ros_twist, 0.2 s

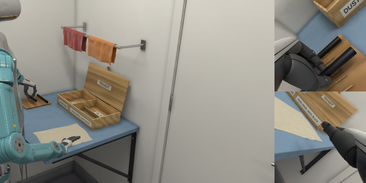R 331 -158 819, 31 28 -91, 67 62 42, 30, tips 56 104 75, 26 143 97, 4 154 102. L 291 579 854, 4 1 -100, -97 -24 -4, 12, tips 15 -33 124, 20 -59 125, 4 -59 125. Base. Camera -52 -1382 1675, 49 80 -36, 87 -49 9

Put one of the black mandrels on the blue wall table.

right_twist: {linear: {x: 0.000, y: 0.000, z: 0.000}, angular: {x: 0.00, y: 0.00, z: 0.00}}
right_gripper: {position: 0.030}
right_thumb: {thumb_x: 0.000, thumb_y: 0.000, thumb_z: 0.000}
right_index: {index_x: 0.000, index_y: 0.000, index_z: 0.000}
right_middle: {middle_x: 0.000, middle_y: 0.000, middle_z: 0.000}
left_twist: {linear: {x: 0.001, y: -0.023, z: 0.012}, angular: {x: 0.00, y: 0.00, z: 0.00}}
left_gripper: {position: 0.000}
left_thumb: {thumb_x: 0.000, thumb_y: 0.000, thumb_z: 0.000}
left_index: {index_x: 0.000, index_y: 0.000, index_z: 0.000}
left_middle: {middle_x: 0.000, middle_y: 0.000, middle_z: 0.000}
cmd_vel: {linear: {x: 0.000, y: 0.000}, angular: {z: 0.00}}
